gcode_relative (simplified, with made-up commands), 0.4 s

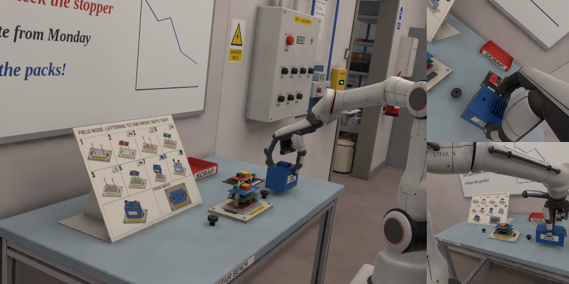R 532 -225 93, 0 1 -100, 100 0 0, 67, tips 22 23 177, 34 111 178, 9 111 178, -15 60 80, -31 59 73. Base. Camera -67 1358 513, 48 -85 -21, -85 -51 10

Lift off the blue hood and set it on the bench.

G91 G1 X-0.1 Y-14.2 Z-21.6 A0.0 B0.0 C0.0 S51.7
